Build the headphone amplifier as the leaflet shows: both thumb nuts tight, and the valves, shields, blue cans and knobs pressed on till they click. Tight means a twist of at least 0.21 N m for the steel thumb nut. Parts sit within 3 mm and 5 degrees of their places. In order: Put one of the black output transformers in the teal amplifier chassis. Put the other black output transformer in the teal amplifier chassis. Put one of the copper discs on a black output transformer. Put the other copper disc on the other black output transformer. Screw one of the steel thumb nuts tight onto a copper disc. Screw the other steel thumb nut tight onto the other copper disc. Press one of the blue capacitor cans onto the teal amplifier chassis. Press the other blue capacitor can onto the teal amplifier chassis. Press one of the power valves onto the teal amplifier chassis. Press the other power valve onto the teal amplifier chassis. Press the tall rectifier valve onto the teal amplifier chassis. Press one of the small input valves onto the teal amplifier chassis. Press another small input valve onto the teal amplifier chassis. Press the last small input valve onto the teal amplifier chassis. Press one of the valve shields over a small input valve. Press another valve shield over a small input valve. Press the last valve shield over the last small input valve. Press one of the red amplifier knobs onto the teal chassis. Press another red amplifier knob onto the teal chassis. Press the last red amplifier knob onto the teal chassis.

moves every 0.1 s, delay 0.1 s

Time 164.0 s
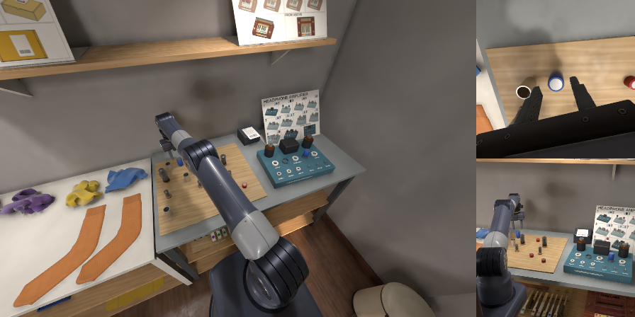C546 R418660409497600505583500556048e471591339

R501504498
R502511498
R502516498
R501519499
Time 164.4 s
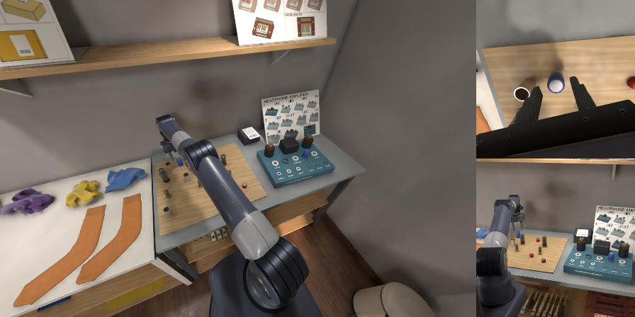C546 R418665408497600505583500556048e471592339

R501517499
R501512500
R501505500
R501501499
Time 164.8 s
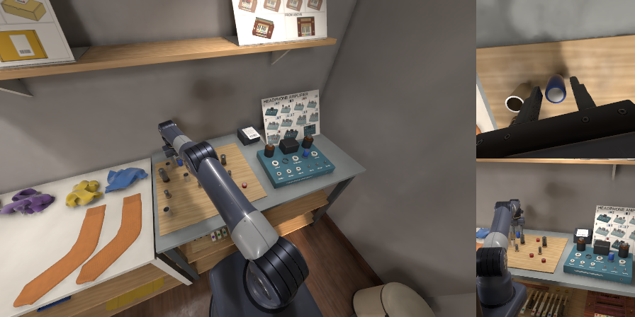C546 R418671408497600505583500556048e471595340

hold
R501499499500500500470
hold
hold
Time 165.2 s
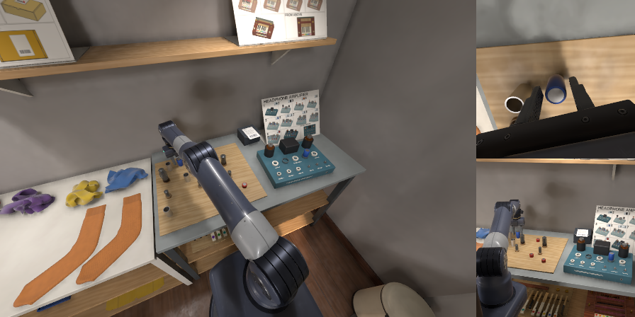C546 R418671408497600505583500556041e471594340

hold
hold
hold
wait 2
R502489499
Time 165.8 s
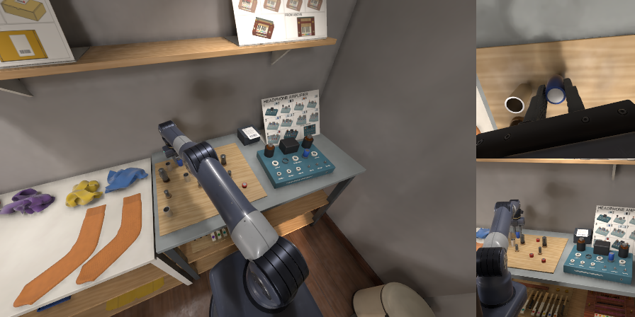C546 R418671408497600505583500556029e471595340

R503477499
R506463497
R510454495
R518451493
